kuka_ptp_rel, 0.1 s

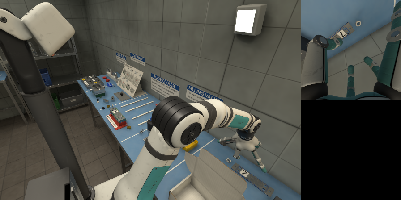R joints -2 22 96 0 39 -7, 703 29 182, 39 2 -92, 91 15 39, 74, tips 0 -45 147, 112 -36 130, 26 36 146, -26 37 146, -109 -35 133. Torso joints 644. Base. Camera 47 -207 786, 39 77 -51, 89 -45 0

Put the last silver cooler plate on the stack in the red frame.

PTP_REL {A1 0.86, A2 4.90, A3 -6.45, A4 -0.70, A5 5.80, A6 -0.75}
